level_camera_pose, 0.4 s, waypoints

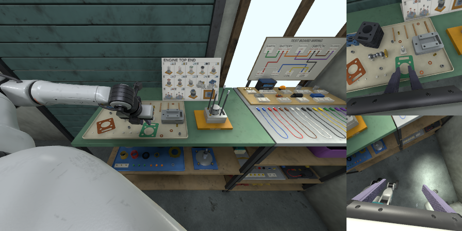R 438 207 25, 0 100 0, 83 0 -56, 128. L -139 411 406, 3 88 48, 100 0 -6, 27. Base. Head 34 42. Camera 506, 0 67 74, 100 0 0
R609552256500600500583500444128 L465603352503588548600500494027 B500500500 E500500

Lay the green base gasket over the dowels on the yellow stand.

L466614357505586550600500490096 B501500500
